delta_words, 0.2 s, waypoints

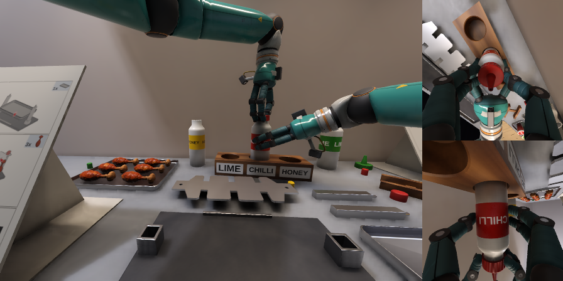R 161 87 431, -71 44 56, -63 -1 -78, 49, tips 0 -35 145, 12 32 147, -12 32 147. L 160 10 438, 0 100 0, 67 0 75, 34, tips 0 24 145, 12 -28 146, -12 -26 146. Base. Head 37 11. Camera 190, 0 19 98, 100 0 0

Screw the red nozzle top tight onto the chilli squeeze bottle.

R right 0 tipaway 0 close 15t500526492i500479495m500479495 L near 1 cw 30 close 15t500485495i500513497m500513496 B500500500
